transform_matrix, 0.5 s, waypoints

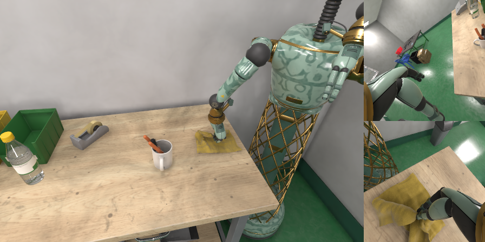R 304 -231 872, -40 -38 -83, 48 68 -55, 0, tips 11 33 106, 17 41 105, 4 40 106. L 326 74 1216, 0 0 -100, -100 0 0, 81, tips 13 10 103, 18 -89 104, 3 -89 105. Camera 963 15 1495, -66 -43 -62, -55 84 1
right matrix: -0.780 0.481 -0.400 0.304 0.619 0.685 -0.385 -0.231 0.089 -0.548 -0.832 0.872; gripper: 0.000; thumb: 0.011 0.033 0.106; index: 0.017 0.041 0.105; middle: 0.004 0.040 0.106
left matrix: 0.002 -1.000 -0.003 0.326 -1.000 -0.002 0.000 0.074 0.000 0.003 -1.000 1.216; gripper: 0.081; thumb: 0.013 0.010 0.103; index: 0.018 -0.089 0.104; middle: 0.003 -0.089 0.105

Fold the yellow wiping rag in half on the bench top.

right matrix: -0.834 0.486 -0.260 0.317 0.548 0.783 -0.295 -0.223 0.060 -0.388 -0.920 0.845; thumb: 0.013 0.050 0.101; index: 0.016 0.031 0.101; middle: 0.004 0.034 0.103
left matrix: 0.002 -1.000 -0.003 0.326 -1.000 -0.002 0.002 0.073 -0.002 0.003 -1.000 1.216
